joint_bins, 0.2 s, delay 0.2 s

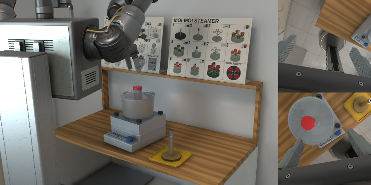R joints 129 13 -120 126 -66 13 58, 454 -163 382, 19 -17 -97, -67 -74 0, 90. L joints 143 17 -139 72 -84 55 125, 559 297 590, 0 0 -100, 0 -100 0, 110. Torso joints 926. Camera -965 -808 703, 88 39 -27, 39 -92 -3

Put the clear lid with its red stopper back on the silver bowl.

done
